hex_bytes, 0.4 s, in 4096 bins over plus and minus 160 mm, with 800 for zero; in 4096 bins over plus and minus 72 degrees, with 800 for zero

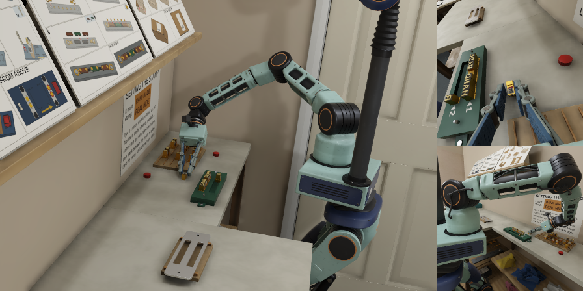R -37 815 1937, -9 60 -80, -99 6 16, 19. Base. Camera 1665, 3 35 94, 100 -10 0

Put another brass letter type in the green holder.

7D280282C800800800DBD800800800
